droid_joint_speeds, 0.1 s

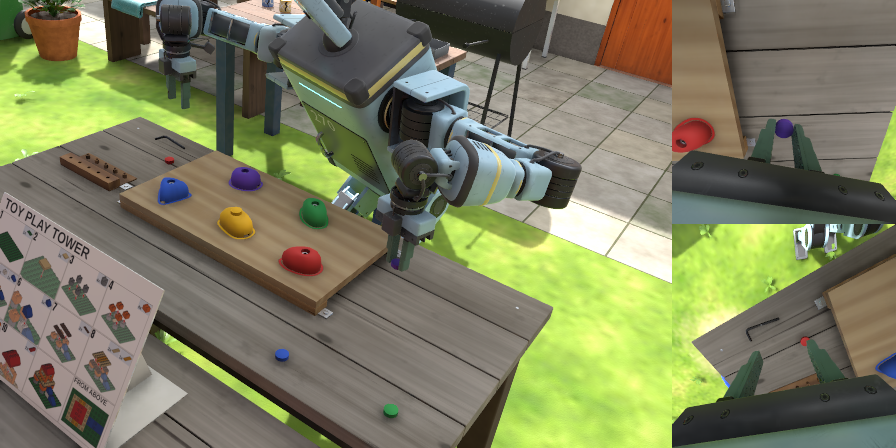R joints 128 73 -77 129 103 -103 57, 385 -325 955, 0 0 -100, -1 100 0, 62. L joints 118 99 -74 124 97 -100 26, 342 483 924, 0 1 -100, -1 100 1, 24. Torso joints 335. Base. Camera 1158 1196 1684, -56 -62 -54, -78 62 9

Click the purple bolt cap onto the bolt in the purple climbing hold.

[0.00, 0.00, 0.00, 0.00, 0.00, 0.00, 0.00, 0.44, -0.10, -0.55, 0.18, 0.51, 0.11, -0.01, 1.06, 0.87, 0.000, 0.000, 0.000, 0.00]
